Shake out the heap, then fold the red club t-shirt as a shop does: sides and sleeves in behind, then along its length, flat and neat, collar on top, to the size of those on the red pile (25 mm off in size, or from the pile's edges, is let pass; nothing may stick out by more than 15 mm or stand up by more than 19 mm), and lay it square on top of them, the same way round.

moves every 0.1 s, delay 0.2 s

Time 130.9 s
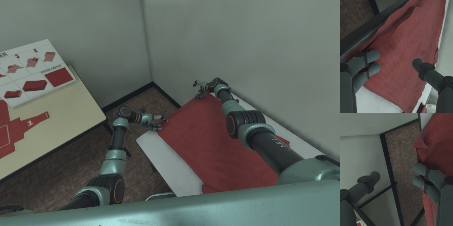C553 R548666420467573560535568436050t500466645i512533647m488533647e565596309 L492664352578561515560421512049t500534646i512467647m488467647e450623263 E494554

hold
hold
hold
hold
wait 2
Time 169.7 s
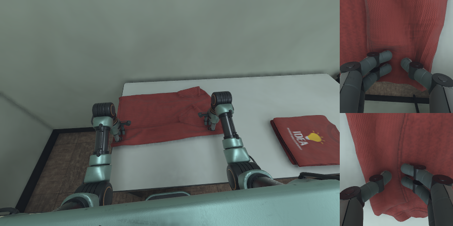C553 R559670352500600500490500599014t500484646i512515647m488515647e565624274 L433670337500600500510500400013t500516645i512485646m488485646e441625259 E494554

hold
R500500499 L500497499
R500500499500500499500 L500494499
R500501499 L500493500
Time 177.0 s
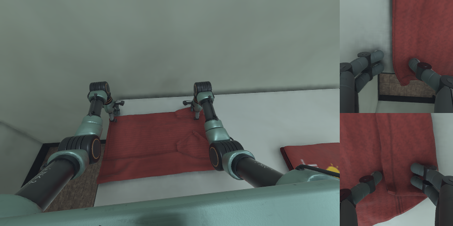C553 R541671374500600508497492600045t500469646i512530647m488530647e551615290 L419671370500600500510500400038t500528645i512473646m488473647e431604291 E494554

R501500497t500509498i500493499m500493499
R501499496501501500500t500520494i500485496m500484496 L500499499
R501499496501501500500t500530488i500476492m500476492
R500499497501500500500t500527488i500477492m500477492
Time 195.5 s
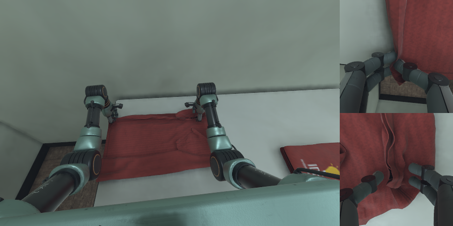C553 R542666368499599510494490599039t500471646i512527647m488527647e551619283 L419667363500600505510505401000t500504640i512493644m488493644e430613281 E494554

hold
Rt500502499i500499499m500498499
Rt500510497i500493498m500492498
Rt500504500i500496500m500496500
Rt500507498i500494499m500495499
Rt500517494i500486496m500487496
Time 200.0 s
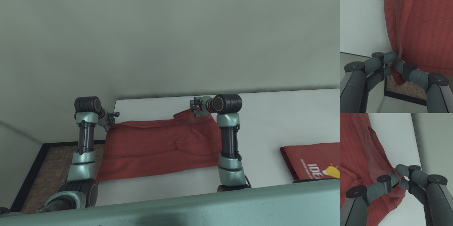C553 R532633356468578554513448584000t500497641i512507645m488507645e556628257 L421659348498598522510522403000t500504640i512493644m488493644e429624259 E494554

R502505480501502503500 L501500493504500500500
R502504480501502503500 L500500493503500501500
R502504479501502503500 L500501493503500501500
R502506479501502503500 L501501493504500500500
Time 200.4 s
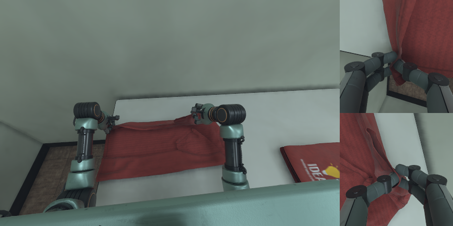C553 R533635348467576555518447583000t500497641i512507645m488507645e557629246 L421659346498596527510528404000t500504640i512493644m488493644e428626254 E494554

R502510480500503503500 L501502494504500500500
R502512480499503503500 L501502494504500500500
R502512481499503502500 L501502495504500500500
R503513481499502502500 L500502495504500501500
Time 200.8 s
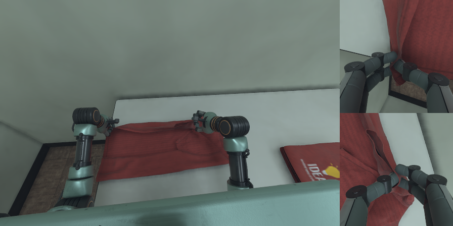C553 R533638340465574557523448582000t500497641i512507645m488507645e559629235 L421660344497595532509532406000t500504640i512493644m488493644e428627249 E494554

R503513480498502502500 L501502495503500501500
R503512480498503502500 L501502495503500500500
R502513480499503502500i500480489 L501502495504500500500
R502514482499503502500 L500503495504500500500
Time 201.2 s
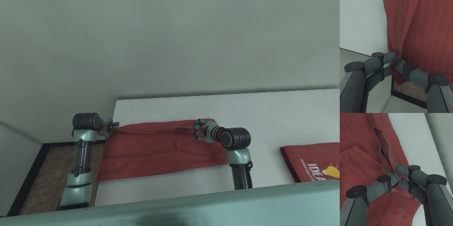C553 R534644332465574557528450582000t500497641i512507645m488507645e561627224 L422661342496593537509537408000t500504640i512493644m488493644e428628244 E494554

R502515485 L500503495504500501500
R502516487499502501500 L501503496504500501500
R501516488499502502500 L501503497504500500500
R501516487 L501503497504500500500
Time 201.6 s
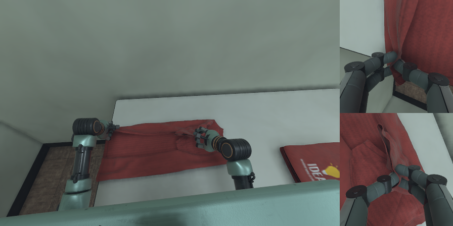C553 R535650325465574557532452582000t500497641i512507645m488507645e562623215 L422663341496591542509542410000t500504640i512493644m488493644e428628239 E494554

R502515487500501501500 L500502496503500500500
R502516487499502501500 L500503496503500501500
R502515487499502501500 L500503497504500501500
R501512490499502501500 L501502497
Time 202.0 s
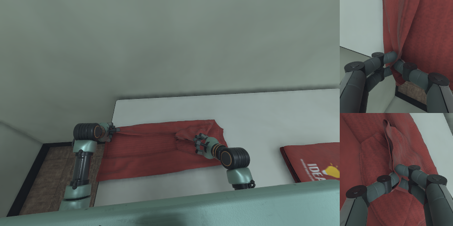C553 R535657320465574557535454582000t500497641i512507645m488507645e563620208 L422664340496589546509546412000t500504640i512493644m488493644e428628235 E494554

R501506494 L500500498502500500500
hold
hold
R500499500
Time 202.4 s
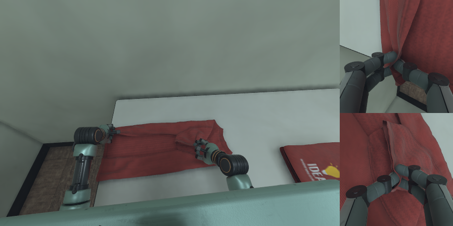C553 R536662317466575557537455581000t500497641i512507645m488507645e563618204 L422665339495587549509550414000t500504640i512493644m488493644e428628232 E494554

hold
hold
R500499500
hold
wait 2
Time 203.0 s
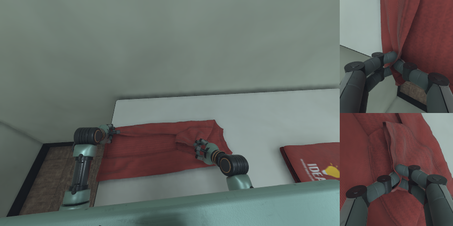C553 R536662317466575557537455581000t500497641i512507645m488507645e563618204 L422665339495586550509550414000t500504640i512493644m488493644e428628231 E494554

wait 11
R502500497501500501500 L501500496501500500500
R503502494 L501501494503500500500
R504503493502500501500 L500501492504500500500
R504503493502500501500 L500500492504500500500
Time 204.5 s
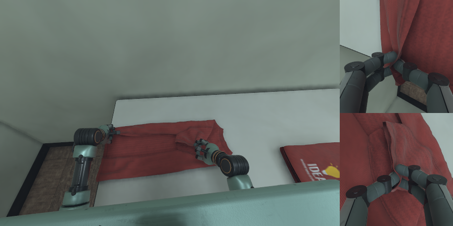C553 R536662316465574557538455581000t500497641i512507645m488507645e564618204 L422666338495586551509551414000t500504640i512493644m488493644e428628231 E494554

R504503493 L500501492504500501500
R503503494501500501500 L500501493504500501500
R503504494501500501500 L500501492504500500500
R504504493502500501500 L500501492504500500500
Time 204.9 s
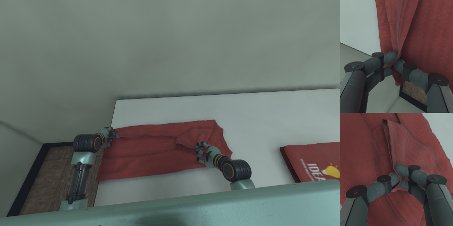C553 R538663314464573559538454580000t500497641i512507645m488507645e568616201 L422666335495583556508556417000t500504640i512493644m488493644e427628225 E494554

R504503493502500501500 L500501493504500500500
R504503493501500501500 L500501493503500501500
L500500495502500500500
L500500498501500500500
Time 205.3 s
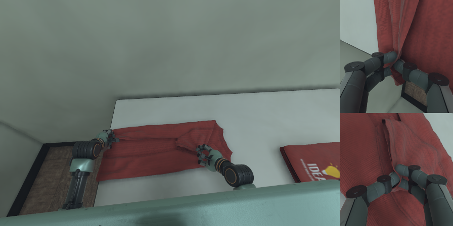C553 R539665311463571560539453579000t500497641i512507645m488507645e572613199 L422667333495580560508560421000t500504640i512493644m488493644e426626219 E494554

hold
hold
hold
hold
hold
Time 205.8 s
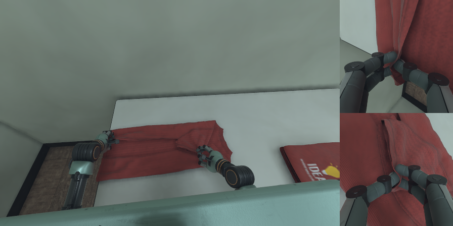C553 R539665311463571560539453579000t500497641i512507645m488507645e573613198 L422667332495579561508561421000t500504640i512493644m488493644e426626217 E494554

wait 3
R501498502t500518489i500482491m500483491 L500497502t500484491i500516492m500516492
R502497504t500507496i500492496m500492496 L500496504t500495498i500506497m500506497
R503497505t500489503i500507501m500507501 L500496505t500509503i500493501m500493501
R503497504t500488504 L500496504t500513505i500490502m500490502
R502497503t500479504i500516501m500516501 L500497503t500520505i500485502m500485502
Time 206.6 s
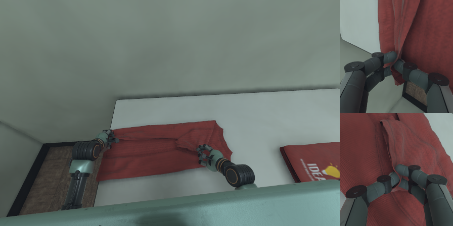C553 R540665312463571560539453579000t500497641i512507645m488507645e574613199 L422666333495579561508561421000t500505641i512493644m488493644e426626218 E494554

R501497502t500490502i500507501m500507501 L500497502t500511503i500492502m500492502
R501498502t500490501i500510501m500509501 L499497502t500508501i500492501m500492501
R502498501t500496500i500504500 L499497501
R503495497t500495500i500505500m500505500 L500495498t500503500i500496500m500496500
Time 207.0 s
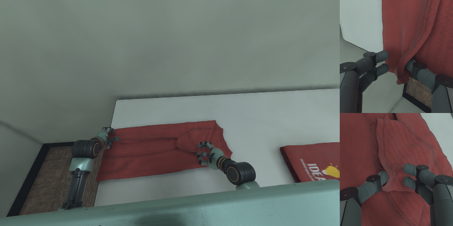C553 R541664313463571560539453579022t500480645i512519646m488519646e576614200 L422665334495579561508561421024t500522646i512480646m488480647e426627220 E494554

R505491493i500503500m500504500 L501492494t500503500i500497500m500497500
R506489490t500497500i500503500m500503500 L501489492i500497500m500497500
R506489491i500503500m500503500 L501489492499500500500t500503500i500497500m500497500
R506490496499498497500 L501491495495500500500t500503500i500497500m500497500
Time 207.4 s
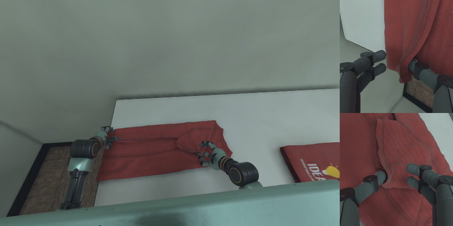C553 R542662312463571560539453579032t500475645i512524647m488524647e580612200 L421663333494579561508561421032t500525646i512476647m488476647e425626219 E494554

R506491503498497494500t500499500i500502500m500502500 L501492499489500499500t500503500i500497500m500497500
R506492507498497493500t500499500 L502492502487500498500t500503500i500497500m500497500
R506492508498497493500t500498500i500501500m500501500 L501492502486500498500t500503500i500497500m500497500
R507491507497497493500i500501500m500501500 L501493500486500499500t500503500i500497500m500497500
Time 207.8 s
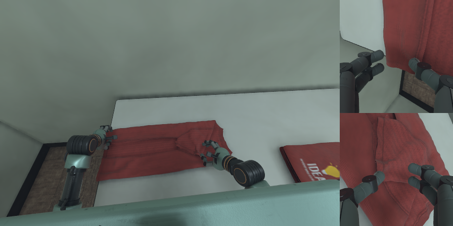C553 R544658311465574558534452581036t500473646i512526647m488526647e586610201 L422659332495585553509553416039t500529646i512473647m488473647e424626222 E494554

R507491506497497492500i500501500m500501500 L501493500486500499500t500503500i500497500m500497500
R507491505497497492500i500501500m500501500 L502492500486500499500t500503500i500497500m500496500
R506492505498498493500 L501492500487500499500m500497500
R504494504499499496500 L501495500491500499500i500498500
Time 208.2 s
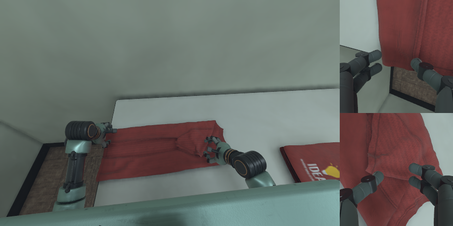C553 R547655314470579554527452584039t500471646i512527647m488527647e588613206 L422657332496592538509538408045t500532646i512470647m488470647e425628234 E494554

hold
hold
R500499498500500500500
hold
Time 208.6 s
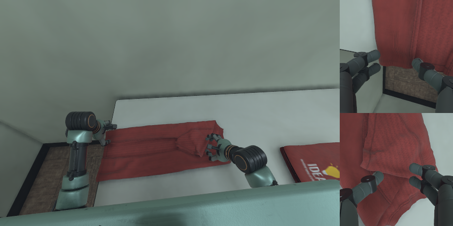C553 R549653315474581552522453585040t500471646i512528647m488528647e588615210 L423655331498597525510525404049t500533646i512467647m488467647e426627242 E494554

R500500500500499499500
R503501505499493497500 L502498502500497499500
R506501511499487495500 L505497503500494497500i500501500m500501500
R509500515499484494500 L507497505500492496500
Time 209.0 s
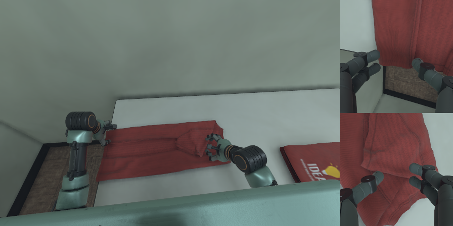C553 R549653315474582551520453586040t500471646i512528647m488528647e588616210 L423655332498597526510526404049t500533646i512467647m488467647e426627243 E494554

R509501515499484495500 L508498505500492497500t500499500
R508500515499484495500 L507498505500492497500
R507500514500484494500 L506497504500493496500i500501500m500501500
R507500514500484494500 L506497504500493496500
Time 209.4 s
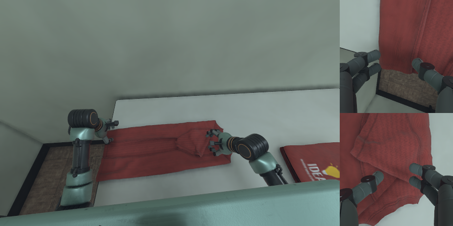C553 R552654321470584545500453588040t500471646i512528647m488528647e599615222 L425655333499597525520525405049t500533646i512468647m488468647e428628245 E494554

R507500514499484494500 L506497504499492496500t500498500
R507500515499484494500 L507497504499492497500t500499500i500501500m500501500
R507501515499484494500 L507497504500493497500t500498500
R507501514499484494500 L507498504500493497500t500500499
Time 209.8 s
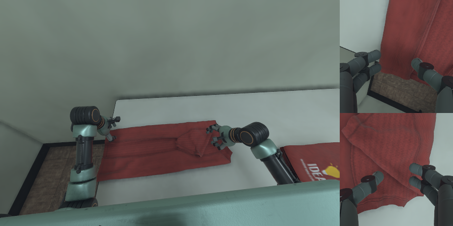C553 R555654327468587537476455586040t500471646i512528647m488528647e604615233 L428654336502597525532523408047t500532646i512468647m488468647e431628248 E494554

R507500514500484494500 L506497504500492496500i500501500m500501500
R507500514500485494500 L506497504500492496500
R507500514499485494500 L506497505500493496500t500499500
R506500514499484494500 L506497505500493497500t500496499i500503499m500503499
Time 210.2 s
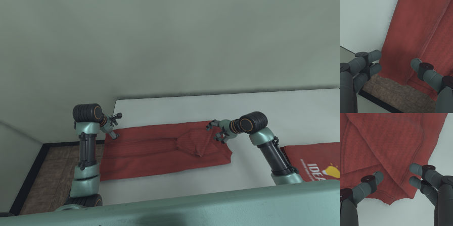C553 R558655334468591527450460577040t500471646i512528647m488528647e602618242 L431653338504597524544520413045t500531645i512469647m488469647e434627250 E494554

R506500515499484494500 L507497504500492497500t500499501i500501500m500502500
R507500515499484494500 L507498504499492496500t500496499i500504499m500504499
R507500514499484494500 L506498504499492496500t500501500i500500501m500501500
R507501514500484494500 L506497504500493496500t500501500
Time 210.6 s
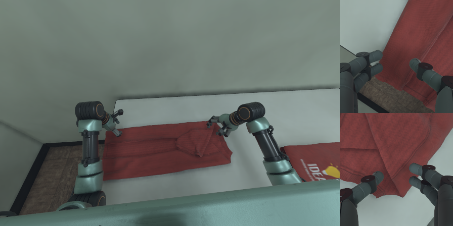C553 R561656340471594519431466564040t500471646i512528647m488528647e597620252 L434652340506597525554517418041t500530645i512471646m488471647e436627252 E494554

R507501514500484494500 L507497504500493497500t500501501i500499500
R507500514500485494500 L507497504500493497500i500501500
R507500514499485494500 L506497504500492497500t500500501
R507500514499484493500 L506497504500492496500t500499500
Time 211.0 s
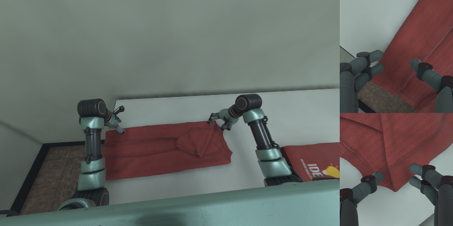C553 R565656346475596512416473546040t500471646i512528647m488528647e593621262 L437651342508597524564514424041t500530645i512471647m488472646e438627255 E494554

R506500514499484493500 L506497504500493496500i500501500
R506500514500484493500 L507497504500493496500
R506501514500484494500t500501500i500499500m500499500 L507498504500492497500t500499500
R507500514500484494500 L506498504500492497500m500501500
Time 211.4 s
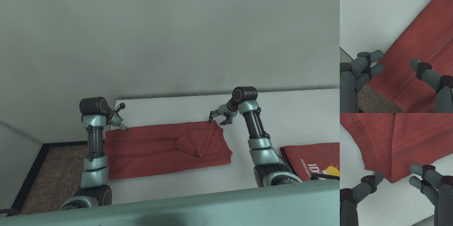C553 R568657352482598505405482526040t500471646i512528647m488528647e587620271 L440650344511596525572510431040t500529646i512472647m488472646e440626256 E494554

R507502514499484494500 L507498505499492496500
R504511508499487495500 L508500506499492496500
R500521502500489496500 L510502507500491496500
R499526499500490496500 L512503508500491496500
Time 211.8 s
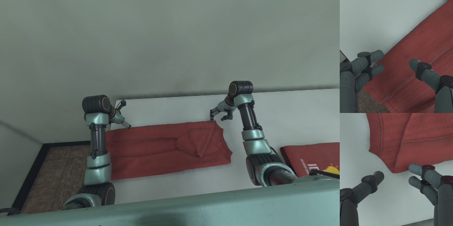C553 R571658358490599501401490504038t500472646i512527647m488527647e582618279 L443650346513596525580505440039t500528646i512472647m488473646e442626258 E494554

R500525498500491496500 L512502507500491496500
R500515499 L507501504
R500505499500498499500 L502500501500498499500
hold
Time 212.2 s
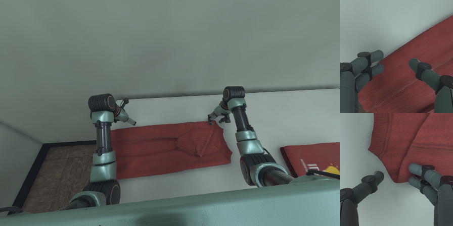C553 R571669357495600499401495490038t500472646i512527647m488527647e577620279 L448651350514595527587501451039t500528646i512472647m488473646e447625260 E494554

hold
hold
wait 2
R499501499
R499502499
